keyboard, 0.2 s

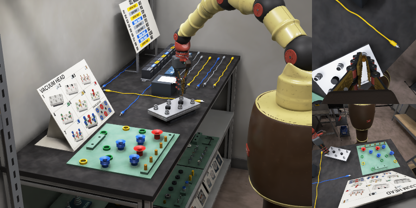R 122 910 2272, 0 100 0, 94 0 34, 10. Camera 1006, 0 40 92, 100 1 0

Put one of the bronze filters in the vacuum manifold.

> f5 z13
